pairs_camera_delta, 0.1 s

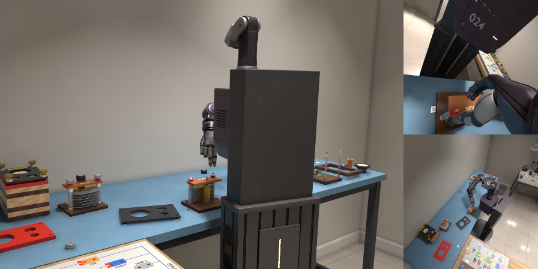R 42 102 1362, 0 99 15, -11 15 -98, 31, tips 13 17 105, 20 61 105, 6 61 106, -8 34 56, -18 33 50. Base. Camera 455, 1 -99 -15

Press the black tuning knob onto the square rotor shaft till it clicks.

position x=+0 y=-2 z=+0 rotation rx=-0.1 ry=+0.0 rz=-0.1 grip=-1 thumb thumb_x=+0 thumb_y=+0 thumb_z=+0 index index_x=+0 index_y=+0 index_z=+0 middle middle_x=+0 middle_y=+0 middle_z=+0 ring ring_x=+0 ring_y=+0 ring_z=-1 little little_x=+0 little_y=+0 little_z=+0 | base forward=+0 left=+0 turn_left=+0.0
